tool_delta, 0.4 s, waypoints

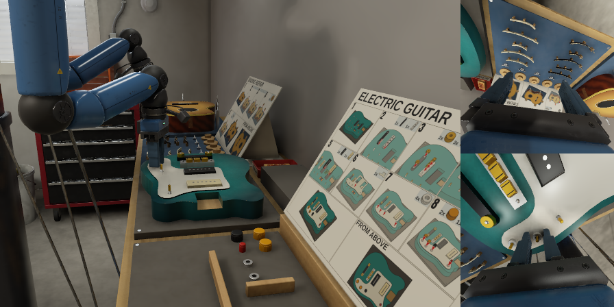R -201 319 1003, 0 100 0, -15 0 -99, 27. L -248 204 1315, 35 93 12, -33 0 94, 94. Base. Camera 1260, 0 28 96, 100 -1 0

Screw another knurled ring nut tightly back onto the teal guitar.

R500500499500500488481 L500500500500500500500 B500500500
